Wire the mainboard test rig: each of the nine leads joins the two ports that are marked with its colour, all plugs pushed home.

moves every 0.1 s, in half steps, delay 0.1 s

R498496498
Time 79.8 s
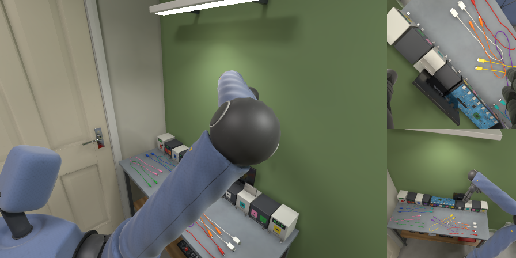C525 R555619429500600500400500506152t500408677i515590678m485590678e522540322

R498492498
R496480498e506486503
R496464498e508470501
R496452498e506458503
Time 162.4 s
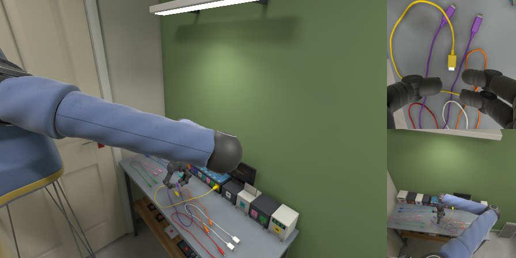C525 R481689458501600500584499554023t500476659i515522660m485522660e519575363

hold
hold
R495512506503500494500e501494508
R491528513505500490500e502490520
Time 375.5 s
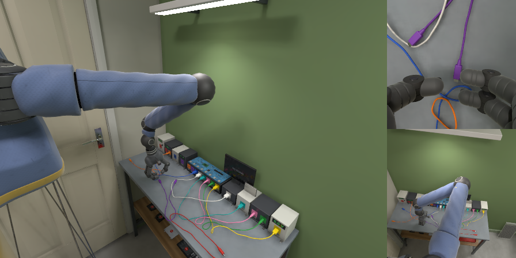C525 R451697489518598510416520450020t500478658i515520660m485520660e505546429

R503542492502510498500e507566471
R501532494e502550480
R498522498e499532490
R496516500500500500500e498518496
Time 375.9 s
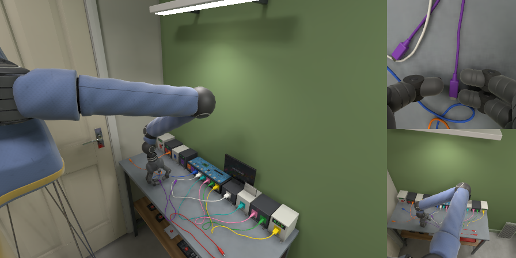C525 R452706487519598510413521455020t500478658i515520660m485520660e506558425

R498512500
R498506500
Ri500501501
Rt500506500i500497501m500497501
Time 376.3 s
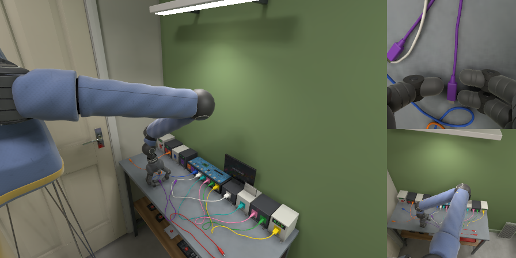C525 R452708487518598509413521455019t500478658i515519659m485519659e506560425

hold
Ri500497501m500497501
R498504500t500504500i500497501m500496501
Ri500497501
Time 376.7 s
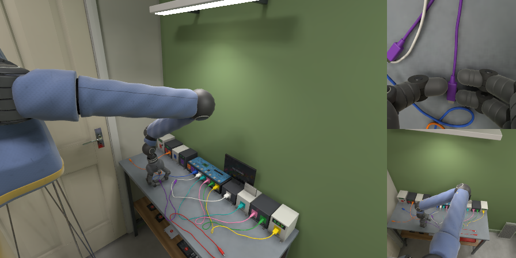C525 R452708487518598509413520455010t500484658i515516659m485516659e506560425

Rt500498500i500497501m500496501
R500504500i500496501m500501501
Rt500498500i500496501
Ri500496501
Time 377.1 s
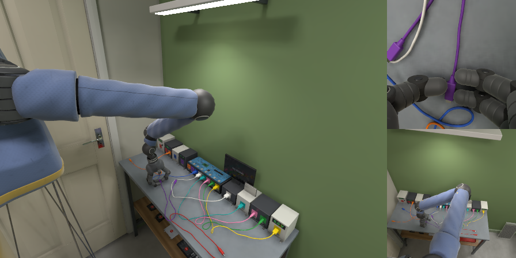C525 R452708487518598509413520455008t500483659i515513660m485514659e506560425

Ri500496501
Ri500495500
Ri500495500
Rt500505497i500498498m500498499
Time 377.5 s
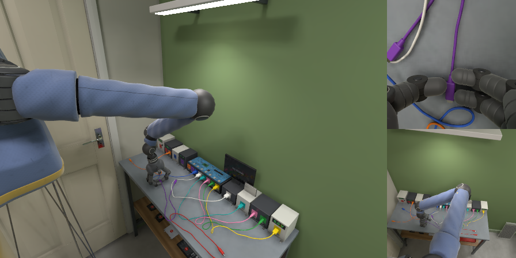C525 R452708487518598509413520455007t500482659i515509660m485515659e506560425

Rt500513493i500492494m500492496
Rt500519488i500487490m500486492
Rt500520488i500484490m500484492
hold
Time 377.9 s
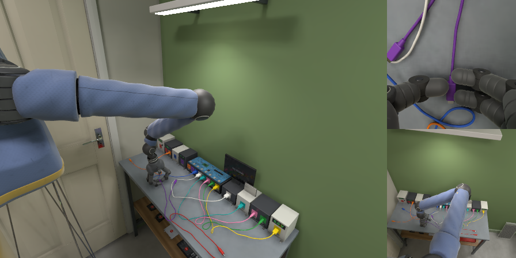C525 R452708487518598509413520455004t500485657i515509660m485514659e506560425

Rt500518490i500485491m500485493
Rt500518489i500484490
Rt500516491i500486491m500486493
Rt500514492i500487492m500488494
Rt500512494i500489494m500490496
Rt500510496i500491495m500492497
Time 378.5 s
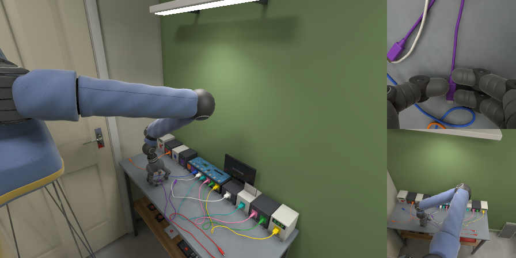C525 R452708487518598509413521455004t500485657i515509661m485514659e506560425

Rt500507497i500493496m500494498
Rt500506497i500494496m500495498
R496498498
R496488498t500507497i500493496m500494498
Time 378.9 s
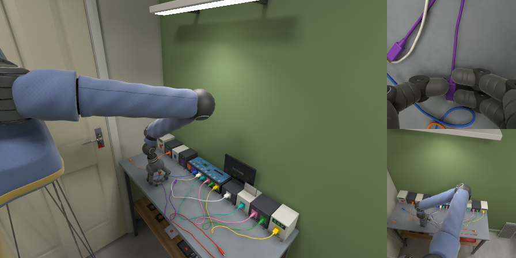C525 R452708487518598509413521455004t500485658i515509661m485514659e506560425

R496474500t500508497
R498462500500504500500t500508496
R498446500498510504500t500509496i500491495m500493497
R496428502497518506500e511456493
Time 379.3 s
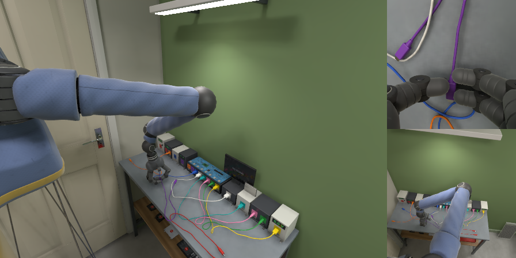C525 R452701487517598509411519458004t500486658i515510661m485514660e507555424

R498416502497522508500t500510495i500490494m500491496e511450489
R500410500497524508500e516446482
R502408498497522508500
R502404496499520508500t500511493i500488493m500490495
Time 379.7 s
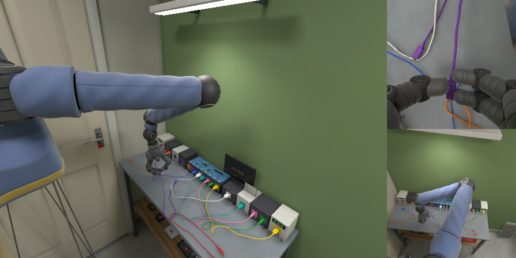C525 R452685487514599505405515472004t500486659i515510662m485514660e509546422

R507400493501520506500
R507398491506520505500
R507396489508518505500t500513492i500487492m500489494e522434446
R509392487508516503500
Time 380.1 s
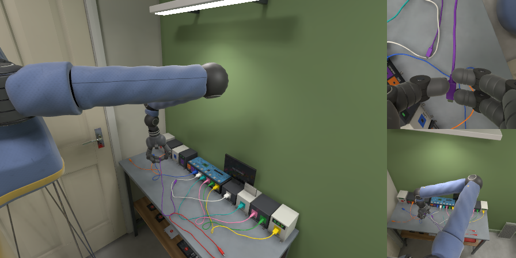C525 R454663486510599507402511486004t500486659i515510662m485514660e514535413

R509388487510514503500
R512390485510514503500t500514491i500486491m500487493
R512390485510514501500e513436435
R512390483510514501500
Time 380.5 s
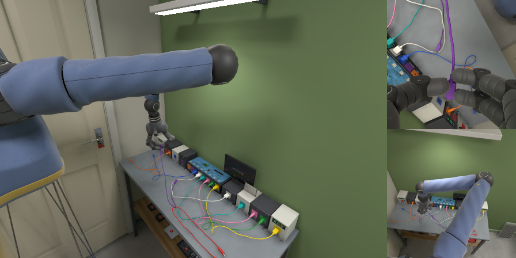C525 R457640483509599514400509498004t500486659i515510662m485514660e518520400

R510388485510514501500t500515491i500485491m500486493
R512388485510514501500
R512388485510516499500t500516490i500484490m500486492e501442436
R510390485510516499500e499442436
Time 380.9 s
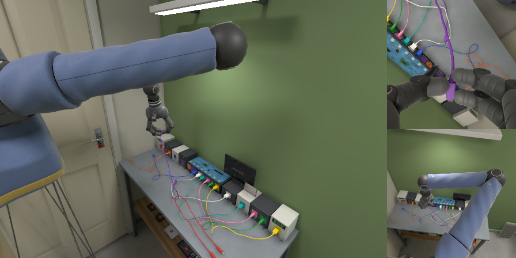C525 R460616479510597521401508510004t500486659i515510662m485514661e519507386

R509390487510514499500t500518488i500483489m500485491e497446435
R511388487510514499500e495452433
R510388485510514499500e493454435
R510390485510514499500t500519487i500482488m500483490e490456437
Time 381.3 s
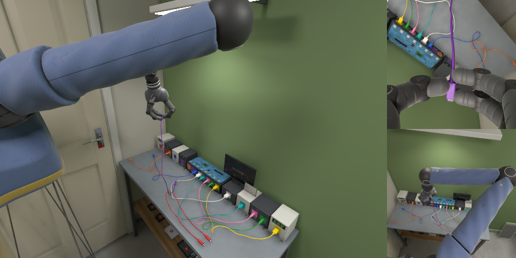C525 R463592476513595528403507521004t500486659i515510662m485514661e518494373

R510390485510514499500e486456442
R510390485510516497500e486456442
R509390487510514497500e485462446
R509396487510514497500t500520486i500481487m500482489e485466450
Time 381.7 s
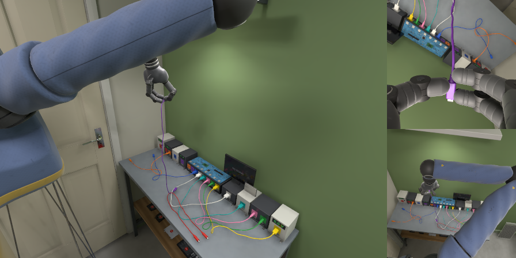C525 R466568473518592535406506533004t500486659i515510662m485514661e515483361

R507410489508512497500e483464454
R503434492506508497500e478458460
R500458496502504498500e481466468
R498480498e492486481
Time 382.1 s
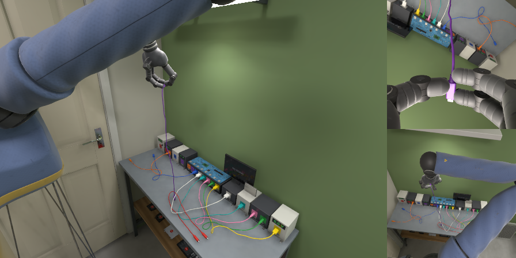C525 R468551471522590539408505540004t500486659i515510662m485514661e510473352

R496494500500502500500
hold
hold
R496498500
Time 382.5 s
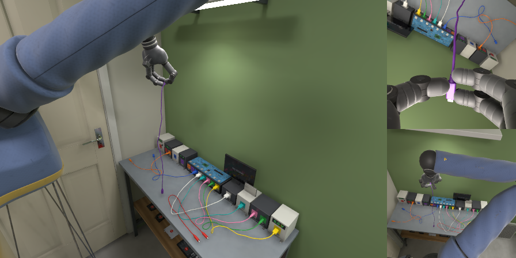C525 R468549471522590538409505541004t500486659i515510662m485514661e509470350

hold
hold
hold
hold
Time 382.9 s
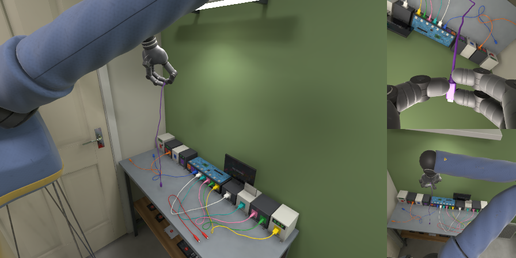C525 R468549471522590538409505541004t500486659i515510662m485514661e509470350

hold
hold
hold
hold
